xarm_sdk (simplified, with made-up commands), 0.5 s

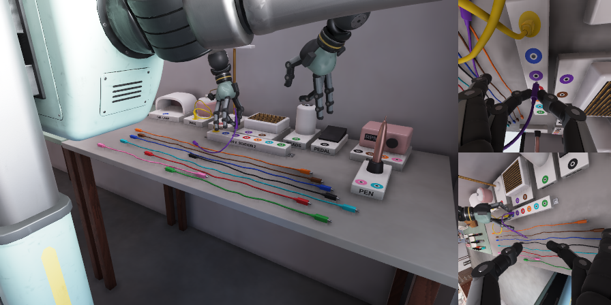R 515 -248 1029, 26 54 -80, -12 -80 -58, 39, tips 0 -29 145, 23 103 129, 0 28 147, -23 102 129. L 630 19 866, -9 -37 -92, 98 -18 -3, 4, tips 0 12 144, 23 -77 145, 0 -10 146, -23 -78 145. Base. Camera -255 -529 1180, 77 50 -39, 54 -84 -1
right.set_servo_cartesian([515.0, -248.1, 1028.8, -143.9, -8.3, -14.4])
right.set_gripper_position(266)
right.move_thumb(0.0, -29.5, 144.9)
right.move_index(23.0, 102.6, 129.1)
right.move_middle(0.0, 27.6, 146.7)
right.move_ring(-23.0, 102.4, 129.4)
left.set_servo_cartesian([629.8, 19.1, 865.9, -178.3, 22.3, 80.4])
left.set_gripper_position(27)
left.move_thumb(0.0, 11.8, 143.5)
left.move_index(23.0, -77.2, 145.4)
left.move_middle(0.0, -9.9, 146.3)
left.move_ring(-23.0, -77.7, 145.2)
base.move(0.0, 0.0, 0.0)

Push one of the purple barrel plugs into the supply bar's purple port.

right.set_servo_cartesian([481.6, -268.9, 1022.3, -150.0, -16.1, -8.1])
right.set_gripper_position(264)
right.move_thumb(0.0, -29.0, 144.8)
right.move_index(23.0, 102.7, 129.0)
right.move_middle(0.0, 27.4, 146.7)
right.move_ring(-23.0, 101.8, 129.5)
left.set_servo_cartesian([630.2, 19.2, 864.0, -178.4, 22.4, 80.7])
left.set_gripper_position(0)
left.move_thumb(0.0, -25.2, 117.5)
left.move_index(23.0, -77.1, 145.5)
left.move_middle(0.0, 43.1, 93.4)
left.move_ring(-23.0, -77.4, 145.4)
base.move(0.1, -0.1, 0.0)
